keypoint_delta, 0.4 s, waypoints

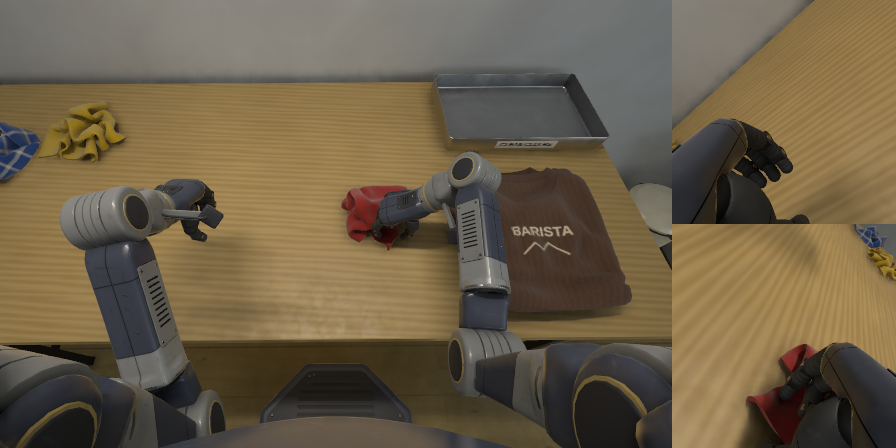R 126 664 351, 0 100 0, -100 0 9, 26, tips 15 18 124, 15 75 125, 6 43 74, -10 40 66, -21 39 59. L -245 535 309, 0 100 0, -2 0 -100, 40, tips 15 -19 124, 21 -74 125, 4 -74 125, -12 -75 121, -27 -77 109. Base. Head 0 60. Camera 1483, 0 87 50, 100 0 0

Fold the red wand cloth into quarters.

R500506500505500500496500501t500500500i499502501r499500500l500500500 L500500500500500504500500495t500500500m500499500l500500501 B500500500 E500500
